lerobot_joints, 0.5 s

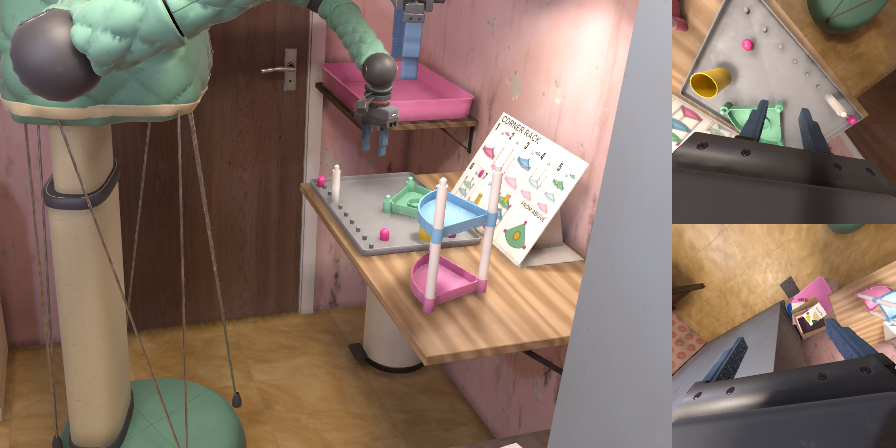R joints -59 85 85 102 93 -116 8, 523 -763 1463, 0 0 -100, 0 100 0, 110. L joints 70 48 -96 122 -113 79 -57, 586 151 1011, 0 0 -100, -72 70 0, 44. Torso joints 915. Base. Camera 382 -1832 1712, 5 91 -42, 100 -3 5
{"right_j1.pos": -59.4, "right_j2.pos": 85.1, "right_j3.pos": 85.5, "right_j4.pos": 102.2, "right_j5.pos": 93.0, "right_j6.pos": -115.7, "right_j7.pos": 8.0, "right_grip.pos": 100, "left_j1.pos": 70.0, "left_j2.pos": 48.3, "left_j3.pos": -96.4, "left_j4.pos": 122.3, "left_j5.pos": -113.4, "left_j6.pos": 79.4, "left_j7.pos": -57.4, "left_grip.pos": 40, "t1.pos": 914.6, "forward.pos": 0.0, "left.pos": 0.0, "turn_left.pos": 0.0}

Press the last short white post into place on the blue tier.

{"right_j1.pos": -59.4, "right_j2.pos": 85.2, "right_j3.pos": 85.4, "right_j4.pos": 101.9, "right_j5.pos": 93.0, "right_j6.pos": -115.7, "right_j7.pos": 7.8, "right_grip.pos": 100, "left_j1.pos": 66.0, "left_j2.pos": 59.6, "left_j3.pos": -100.7, "left_j4.pos": 127.1, "left_j5.pos": -119.7, "left_j6.pos": 73.0, "left_j7.pos": -61.1, "left_grip.pos": 40, "t1.pos": 913.6, "forward.pos": 0.0, "left.pos": 0.0, "turn_left.pos": 0.0}
